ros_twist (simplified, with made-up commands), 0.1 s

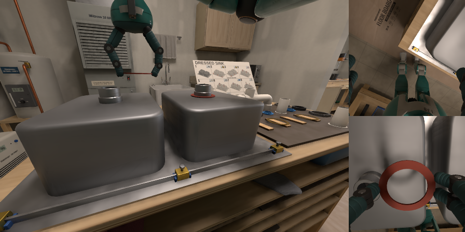R 471 -237 202, 0 0 -100, -49 -87 0, 69, tips 0 -44 145, 12 43 146, -12 43 146. L 468 71 349, 0 0 -100, 0 -100 0, 126, tips 0 75 145, 12 -74 147, -12 -74 147. Base. Head -46 20. Camera 172 -67 196, 65 -67 -34, -72 -70 0

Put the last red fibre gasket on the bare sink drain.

right_twist: {linear: {x: 0.045, y: 0.184, z: -0.025}, angular: {x: 0.04, y: 0.02, z: 0.00}}
right_gripper: {position: 0.065}
right_thumb: {thumb_x: 0.000, thumb_y: 0.000, thumb_z: 0.000}
right_index: {index_x: 0.000, index_y: 0.000, index_z: 0.000}
right_middle: {middle_x: 0.000, middle_y: 0.000, middle_z: 0.000}
left_twist: {linear: {x: 0.000, y: 0.000, z: 0.000}, angular: {x: 0.00, y: 0.00, z: 0.00}}
left_gripper: {position: 0.126}
left_thumb: {thumb_x: 0.000, thumb_y: 0.000, thumb_z: 0.000}
left_index: {index_x: 0.000, index_y: 0.000, index_z: 0.000}
left_middle: {middle_x: 0.000, middle_y: 0.000, middle_z: 0.000}
cmd_vel: {linear: {x: 0.000, y: 0.000}, angular: {z: 0.00}}
head: {pan: 0.00, tilt: 0.00}
